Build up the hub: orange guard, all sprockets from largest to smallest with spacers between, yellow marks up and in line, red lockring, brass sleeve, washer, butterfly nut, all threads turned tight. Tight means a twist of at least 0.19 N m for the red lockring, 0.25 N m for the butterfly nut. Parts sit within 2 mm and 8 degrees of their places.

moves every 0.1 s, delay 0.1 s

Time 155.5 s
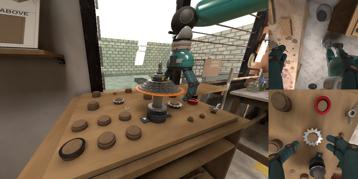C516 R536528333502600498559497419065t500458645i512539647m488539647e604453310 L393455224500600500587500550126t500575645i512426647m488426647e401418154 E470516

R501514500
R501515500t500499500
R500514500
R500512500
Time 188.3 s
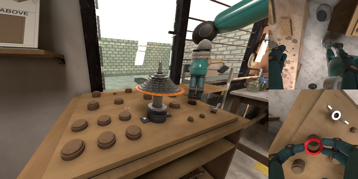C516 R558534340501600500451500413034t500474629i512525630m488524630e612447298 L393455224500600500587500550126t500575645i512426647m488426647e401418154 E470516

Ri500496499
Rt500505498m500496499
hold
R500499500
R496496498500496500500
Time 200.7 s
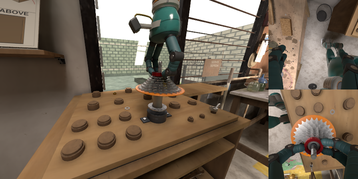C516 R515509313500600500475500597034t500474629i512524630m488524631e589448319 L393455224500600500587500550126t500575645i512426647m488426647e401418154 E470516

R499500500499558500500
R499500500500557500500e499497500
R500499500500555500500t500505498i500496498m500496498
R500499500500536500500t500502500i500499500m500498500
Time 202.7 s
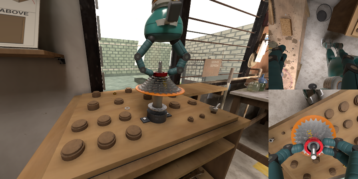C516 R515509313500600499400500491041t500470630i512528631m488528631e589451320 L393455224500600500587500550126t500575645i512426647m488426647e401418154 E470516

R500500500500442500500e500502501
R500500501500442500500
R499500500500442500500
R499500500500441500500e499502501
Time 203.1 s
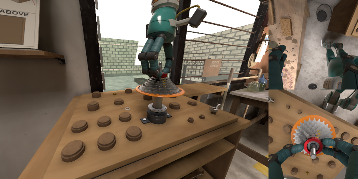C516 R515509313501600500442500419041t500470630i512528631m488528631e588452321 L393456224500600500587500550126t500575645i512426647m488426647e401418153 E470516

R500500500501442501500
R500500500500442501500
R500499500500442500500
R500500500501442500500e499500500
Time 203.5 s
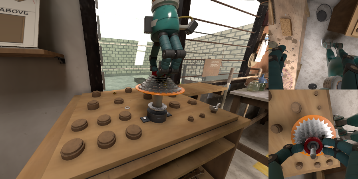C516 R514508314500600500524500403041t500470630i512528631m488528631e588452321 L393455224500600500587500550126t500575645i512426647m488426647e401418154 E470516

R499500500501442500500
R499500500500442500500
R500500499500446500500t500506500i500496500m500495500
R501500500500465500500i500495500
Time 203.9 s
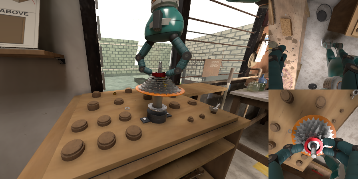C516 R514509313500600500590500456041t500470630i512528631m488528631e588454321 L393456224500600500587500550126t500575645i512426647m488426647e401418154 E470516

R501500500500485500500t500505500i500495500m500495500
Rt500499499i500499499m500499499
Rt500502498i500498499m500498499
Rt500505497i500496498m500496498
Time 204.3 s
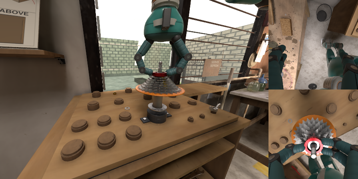C516 R514509313500600500599500486035t500473630i512525631m488524631e588455321 L393455224500600500587500550126t500575645i512426647m488426647e401418154 E470516

Rt500507497i500495498m500495498
R500500500500504500500t500506498
R500500500500524500500t500507498i500494498m500494498
R500500500500545500500e500496499
R500500500500556500500
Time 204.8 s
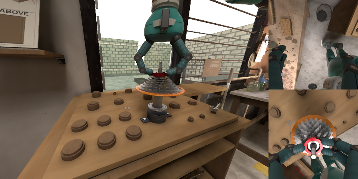C516 R514509313500600500598500480033t500474629i512524630m488524630e588455321 L393455224500600500587500550126t500575645i512426647m488426647e401418154 E470516

R500500500500558500500
R500500500500558500500e498495499
R500500500500558500500
R500500500500558500500
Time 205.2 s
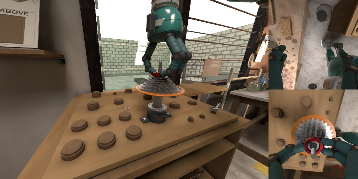C516 R514509313501600500543500410033t500474629i512524630m488524630e588453321 L393455224500600500587500550126t500575645i512426647m488426647e401418154 E470516

R500500500499558500500
R500500500500558500500
R500500500500558500500e502494498
R500500500500558500500
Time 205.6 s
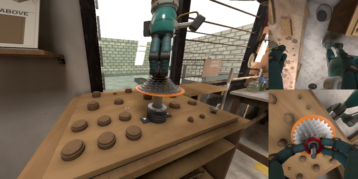C516 R514509313501600500459500409033t500474629i512524631m488524631e588452321 L393456224500600500587500550126t500575645i512426647m488426647e401418154 E470516

R501500500500558500500
R501500500500558500500
R500500500499559500500
R500500500499559500500
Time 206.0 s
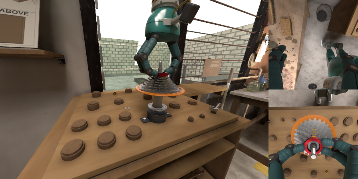C516 R515509314500600500404500470033t500474629i512524631m488524631e589451320 L393455224500600500587500550126t500575645i512426647m488426647e401418154 E470516

R500500499500558500500e500494498
R500500499500557500500
R500500499500558500500
R500500500500558500500
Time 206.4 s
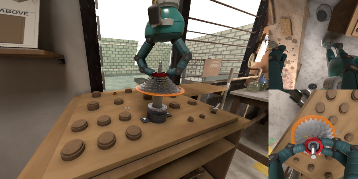C516 R515509313500600499416500554033t500474629i512524631m488524631e589449320 L393455224500600500587500550126t500575645i512426647m488426647e401418154 E470516

R500500500500558500500
R500500499500558500500
R500500499500559500500
R499500500500558500500e499494499
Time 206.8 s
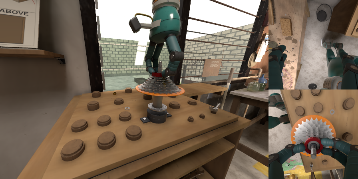C516 R515509313500600500486500599033t500474629i512524631m488524631e589449320 L393455224500600500587500550126t500575645i512426647m488426647e401418154 E470516

R499500500500558500500
R500500500500558500500
R500500500500554500500t500505498i500496498m500495498
R500500500500535500500t500502500i500498500m500498500
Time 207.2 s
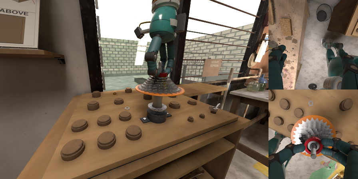C516 R514509313500600501566500575033t500474629i512524631m488524631e589447319 L393455224500600500587500550126t500575645i512426647m488426647e401418154 E470516

R500500500500511500500t500499500i500501500m500501500
R500500500500480500500t500498500i500502500m500502500
R500500500500455500500t500497500i500503500m500503500
R500500500500444500500
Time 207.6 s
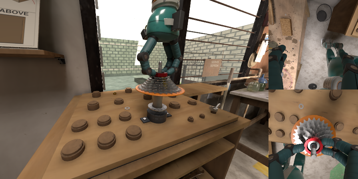C516 R514509313500600501578500562036t500473630i512526631m488525631e589448319 L393455224500600500587500550126t500575645i512426647m488426647e401418154 E470516

R500500500500443500500e501501500
R500500500500442500500m500501500
R501500500500442500500
R501500500500442500500e500502500
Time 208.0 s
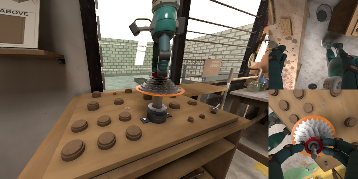C516 R514509313500600500506500600040t500471630i512528631m488527631e589449320 L393455224500600500587500550126t500575645i512426647m488426647e401418153 E470516

R500500500500442500500
R500500500500442500500
R500500500500442500500e500500500
R500500501500442500500
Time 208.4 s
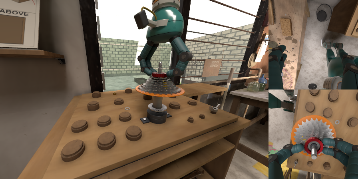C516 R515509313500600500428500570040t500470630i512528631m488528631e589450320 L393456224500600500587500550126t500575645i512426647m488426647e401418154 E470516

R500500501500442500500
R500500500500442500500
R500500500500442500500
R500500500500442500500e500502501
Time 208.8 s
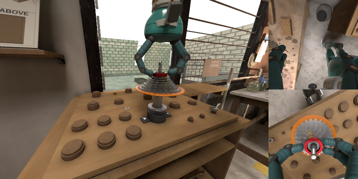C516 R515509313500600499400500491040t500470630i512528631m488528631e589451320 L393455224500600500587500550126t500575645i512426647m488426647e401418154 E470516

R499500500500442500500
R499499500501442500500
R500500500501442500500e498502501
R500500500500442500500
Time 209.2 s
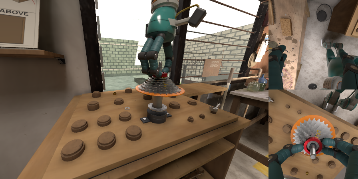C516 R514509313501600500442500418040t500470630i512528631m488528631e588452321 L393456224500600500587500550126t500575645i512426647m488426647e401418154 E470516

R499500500500442500500
R500501500500442500500e500501500
R500500500500442500500
R500499500500442500500
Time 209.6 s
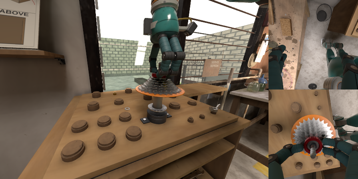C516 R514509313501600500525500403040t500470630i512528631m488528631e588453321 L393456224500600500587500550126t500575645i512426647m488426647e400418154 E470516

R499499500500442500500
R500500500501442500500
R500500500501446500500t500505500i500495500m500495500e502501500
R500500500500465500500t500506500
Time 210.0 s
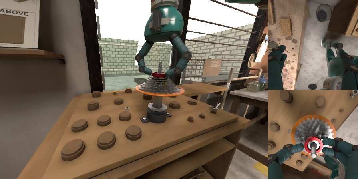C516 R514509313501600501589500455040t500470630i512528631m488528631e588454322 L393455224500600500587500550126t500575645i512426647m488426647e401418154 E470516

R500500500500486500500i500495500m500495500
Rt500500499i500498499m500499499
R500501500500499500500t500502498i500496498m500497498
Rt500505497i500495497m500495497
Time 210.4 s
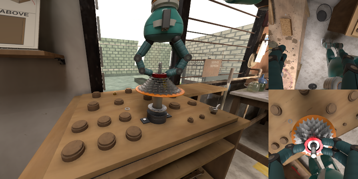C516 R514509313500600501599500486035t500473630i512525631m488524631e588455322 L393456224500600500587500550126t500575645i512426647m488426647e400418153 E470516

Rt500506497
R500500500500504500500t500507498i500494498m500495499
R500500500500524500500
R500500500500546500500
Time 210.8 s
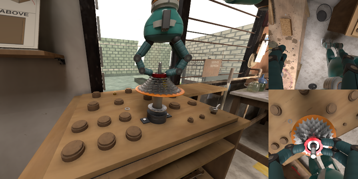C516 R514509313500600501599500484033t500474629i512525630m488524630e588455321 L393456224500600500587500550126t500575645i512426647m488426647e401418153 E470516

R500500500499556500500m500495498e499496499
R500500501499558500500
R501500501500558500500
R501500500500558500500
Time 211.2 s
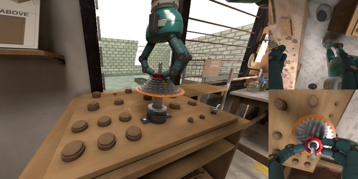C516 R514509313500600500561500421033t500474629i512524630m488524631e588454321 L393456224500600500587500550126t500575645i512426647m488426647e401418153 E470516

R500500500500558500500e499496499
R500500500499558500500
R500500500499559500500
R501500500500558500500
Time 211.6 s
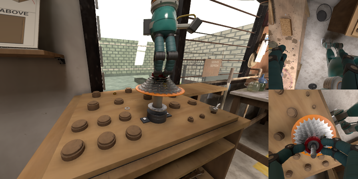C516 R514509314501600500480500402033t500474629i512524630m488524630e588452321 L393456224500600500587500550126t500575645i512426647m488426647e401418154 E470516

R501500499500558500500e501495498
R501500499500558500500
R500501499499558500500
R500501500499558500500
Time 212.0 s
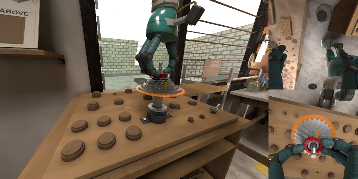C516 R515509313501600500413500451033t500474629i512524630m488524630e588451320 L393456224500600500587500550126t500575645i512426647m488426647e401418153 E470516

R500500500500558500500
R500500499500558500500e500495498
R500500499500558500500
R500500500500558500500
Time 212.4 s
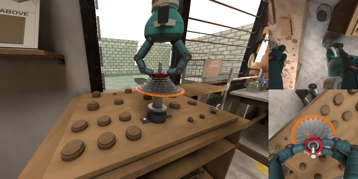C516 R515509313500600499406501534033t500474629i512524630m488524630e589450320 L393456224500600500587500550126t500575645i512426647m488426647e401418154 E470516

R500501500500558500500
R500501500500559500500
R499500499500558500500e501496499
R499500499500558500500
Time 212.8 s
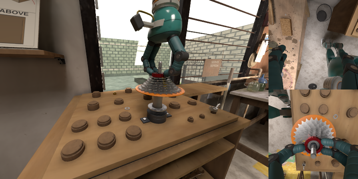C516 R515509313500600499465501594033t500474629i512524630m488524630e589449320 L393456224500600500587500550126t500575645i512426647m488426647e401418154 E470516

R499500500500558500500
R500501500500558500500
R500501500501558500500e500496499
R500500500500554500500t500505499i500496499m500496499
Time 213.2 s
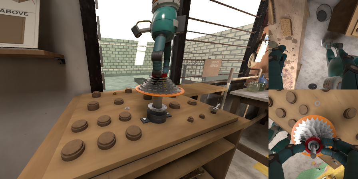C516 R514509313499600500548501588033t500474629i512524630m488524630e589448320 L393456224500600500587500550126t500575645i512426647m488426647e401418154 E470516

R500500500500535500500t500502500i500498500m500499500
R500500500500511500500t500499500i500501500m500501500
R500501500500481500500t500498500i500502500m500502500
R500501500500457500500t500497500i500503500m500503500
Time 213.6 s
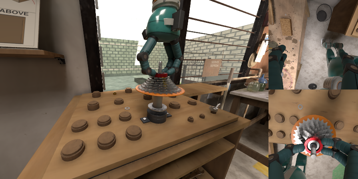C516 R514509313499600500585500553035t500473630i512525631m488525631e589447319 L393455224500600500587500550126t500575645i512426647m488426647e401418154 E470516

R500500500500446500500
R500500500501445500500t500499500e501501500
R500500500501445500500
R500500500500445500500
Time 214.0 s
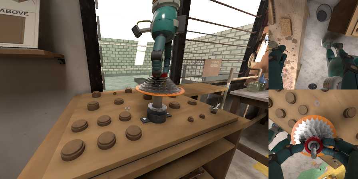C516 R514509313499600500530500595040t500471630i512528631m488527631e589448319 L393455224500600500587500550126t500575645i512426647m488426647e401418154 E470516

R500500500500444500500
R501500500500444500500e500501500
R501500500500445500500
R500499501500445500500
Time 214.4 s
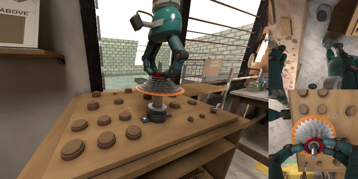C516 R515509313499600500450500587040t500471629i512528631m488527631e589449320 L393455224500600500587500550126t500575645i512426647m488426647e401418154 E470516

R499500501500445500500e498500501
R500500500500445500500
R500500500501445500500
R500500500501444500500
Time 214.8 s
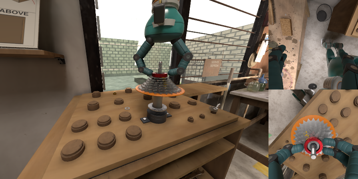C516 R515509313500600499403500523040t500471629i512528631m488527631e589450320 L393456224500600500587500550126t500575645i512426647m488426647e401418154 E470516

R500500501500444500500
R500500501500445500500
R499500500500445500500e500501501
R500500500500444500500
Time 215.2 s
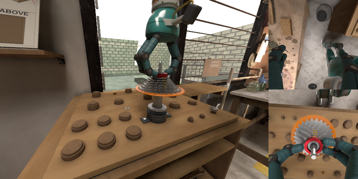C516 R515509314500600500417500445040t500471629i512528631m488527631e589452320 L393456224500600500587500550126t500575645i512426647m488426647e401418154 E470516

R500500500500445500500
R500500500501445500500
R499500500501444500500e500501501
R499500500500445500500
